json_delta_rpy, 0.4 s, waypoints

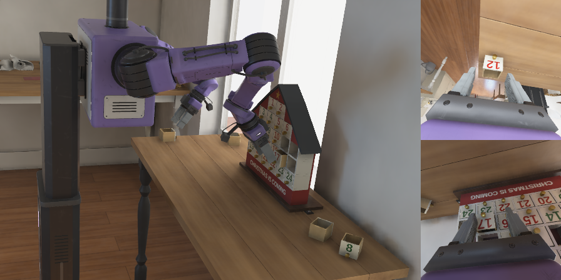R 534 -74 930, 57 0 -82, 0 100 0, 63. L 412 504 854, -57 -1 -82, 2 -100 0, 66. Base. Camera -223 -1455 1505, 35 88 -33, 94 -34 9

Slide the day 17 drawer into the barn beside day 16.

{"right": {"position": {"x": 34.2, "y": 5.8, "z": -0.3}, "rotation": {"roll": 0.1, "pitch": 0.0, "yaw": 0.0}}, "left": {"position": {"x": 0.8, "y": 0.3, "z": -0.6}, "rotation": {"roll": 0.0, "pitch": 0.1, "yaw": 0.0}}, "base": {"forward": 0.2, "left": 0.0, "turn_left": 0.0}}
